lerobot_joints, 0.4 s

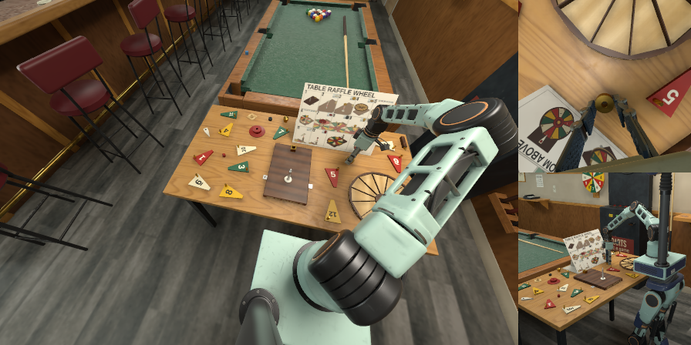R joints 37 69 34 72 -42 51 -56, 608 -187 26, 0 0 -100, -88 47 0, 39. Torso joints 429. Base. Camera -14 151 750, 50 12 -86, 24 -97 0
{"j1.pos": 36.9, "j2.pos": 69.2, "j3.pos": 33.9, "j4.pos": 71.7, "j5.pos": -41.9, "j6.pos": 51.5, "j7.pos": -56.3, "grip.pos": 28, "t1.pos": 429.2, "forward.pos": 0.0, "left.pos": 0.0, "turn_left.pos": 0.0}

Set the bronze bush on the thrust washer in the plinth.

{"j1.pos": 37.4, "j2.pos": 66.0, "j3.pos": 34.5, "j4.pos": 74.3, "j5.pos": -41.0, "j6.pos": 52.3, "j7.pos": -55.7, "grip.pos": 19, "t1.pos": 429.3, "forward.pos": 0.0, "left.pos": -0.1, "turn_left.pos": 0.0}
